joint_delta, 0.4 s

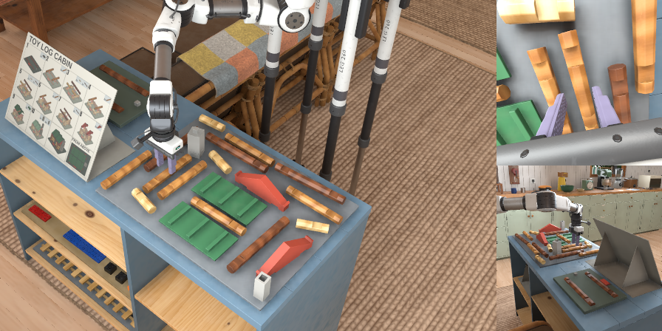R joints 40 98 -107 87 -79 74 42, 803 18 62, -2 1 -100, 4 -100 -2, 39. Torso joints 649. Base. Camera 1653 1036 1360, -55 -46 -70, -67 74 5

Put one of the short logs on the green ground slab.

R495476476492474475497500 B500500500
